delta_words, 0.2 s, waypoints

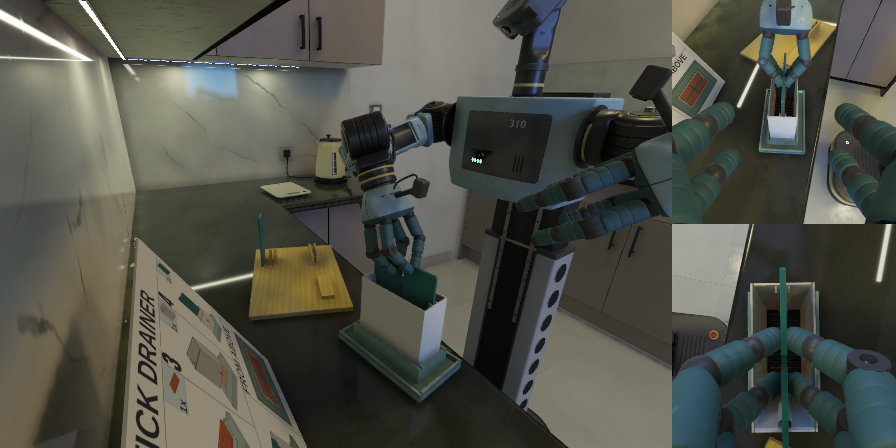R 111 261 485, 28 89 -35, -77 0 -64, 0, tips 19 -7 130, 19 7 130, -19 7 131, -19 -7 131. L 237 117 346, -55 57 61, 74 0 67, 66, tips 19 41 131, 19 -41 131, -19 -41 131, -19 41 131. Base. Camera 437, 0 36 93, 100 -1 0

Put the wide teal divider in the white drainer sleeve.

R right 1 down 20 tipaway 0t500518490i500472482m500471481r500530480 L right 0 open 1t500500500i500500500m500499500r500500500
